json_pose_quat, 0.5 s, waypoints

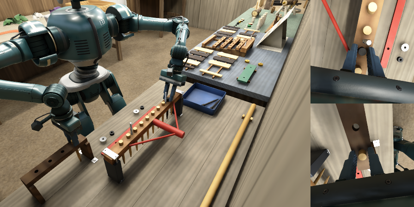R 374 -298 134, 1 0 -100, -99 -17 -1, 23. L 474 131 161, 6 -36 -93, -98 -18 0, 21. Base. Camera 953 -438 702, -56 56 -61, 71 70 -1
{"right": {"position": [0.374, -0.298, 0.134], "rotation": [0.002, -0.765, 0.644, -0.002], "gripper": 0.023}, "left": {"position": [0.474, 0.131, 0.161], "rotation": [0.118, 0.754, -0.631, 0.142], "gripper": 0.021}, "base": [0.000, 0.000, 0.000]}

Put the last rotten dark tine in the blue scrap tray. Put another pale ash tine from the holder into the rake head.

{"right": {"position": [0.374, -0.298, 0.145], "rotation": [0.005, -0.765, 0.644, -0.002], "gripper": 0.000}, "left": {"position": [0.474, 0.131, 0.173], "rotation": [0.116, 0.754, -0.631, 0.139], "gripper": 0.000}}
